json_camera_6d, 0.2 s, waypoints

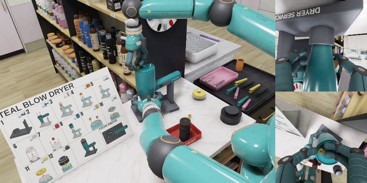R -4 -97 942, 6 80 60, 51 -55 67, 15, tips 0 -17 129, 12 15 130, -12 16 131. L 40 26 1040, -6 -29 96, -99 11 -3, 74, tips 0 46 145, 12 -45 147, -12 -45 147. Base. Camera 735, -8 -79 -60
{"right": {"position": [-0.004, -0.097, 0.942], "rotation": [-0.859, -0.263, 0.439, 0.508, -0.546, 0.667], "gripper": 0.015, "thumb": [0.000, -0.017, 0.129], "index": [0.012, 0.015, 0.130], "middle": [-0.012, 0.016, 0.131]}, "left": {"position": [0.040, 0.026, 1.040], "rotation": [0.099, 0.951, 0.293, -0.993, 0.113, -0.032], "gripper": 0.074, "thumb": [0.000, 0.046, 0.145], "index": [0.012, -0.045, 0.147], "middle": [-0.012, -0.045, 0.147]}, "base": [0.000, 0.000, 0.000]}

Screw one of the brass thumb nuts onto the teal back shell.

{"right": {"position": [-0.004, -0.095, 0.939], "rotation": [-0.998, 0.044, 0.045, 0.009, -0.608, 0.794], "gripper": 0.015, "thumb": [0.000, -0.017, 0.130], "index": [0.012, 0.014, 0.130], "middle": [-0.012, 0.016, 0.131]}, "left": {"position": [0.040, 0.026, 1.040], "rotation": [0.099, 0.951, 0.293, -0.993, 0.113, -0.031], "gripper": 0.075, "thumb": [0.000, 0.047, 0.145], "index": [0.012, -0.045, 0.147], "middle": [-0.012, -0.045, 0.147]}, "base": [0.000, 0.000, 0.000]}
